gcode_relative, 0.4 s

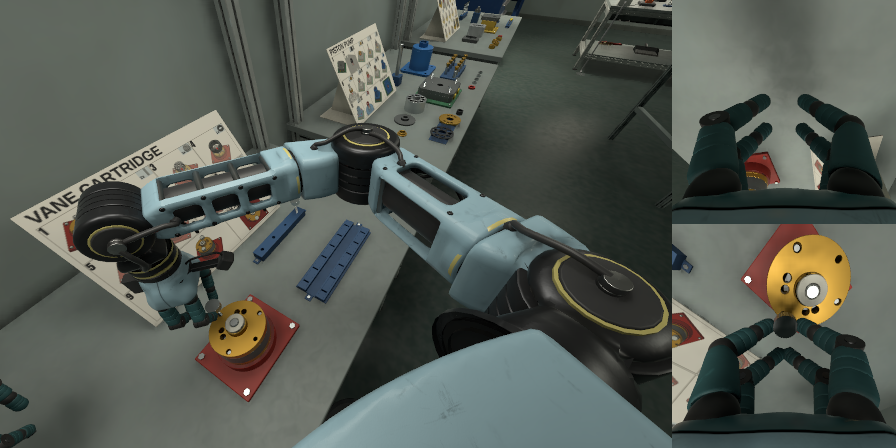R 401 38 137, -4 -1 -100, -94 35 3, 19, tips 18 -16 131, 19 19 131, -19 5 130, -19 -6 130. L 392 310 125, 0 0 -100, 98 20 0, 27, tips 19 22 131, 19 -22 131, -19 -22 131, -19 22 131. Base. Camera 117 -43 574, 53 -38 -76, -58 -81 0

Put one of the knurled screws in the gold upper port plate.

T1 G91 G1 X0.2 Y-0.8 Z-9.8 A0.0 B0.0 C0.0 S3.8
T2 G91 G1 X0.0 Y0.0 Z0.0 A0.0 B0.0 C0.0 S27.3
